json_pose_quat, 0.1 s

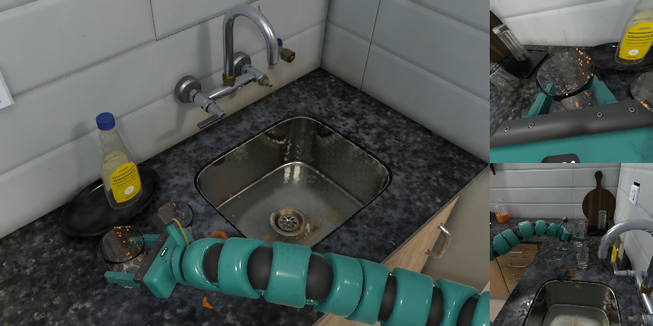R 879 -338 109, 87 -26 -43, -29 -96 0, 67. Camera 638 101 806, 5 -70 -71, -100 -7 0
{"arm": {"position": [0.879, -0.338, 0.109], "rotation": [0.078, 0.835, -0.126, 0.530], "gripper": 0.067}}

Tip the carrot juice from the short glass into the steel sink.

{"arm": {"position": [0.917, -0.337, 0.089], "rotation": [0.076, 0.834, -0.122, 0.533], "gripper": 0.058}}
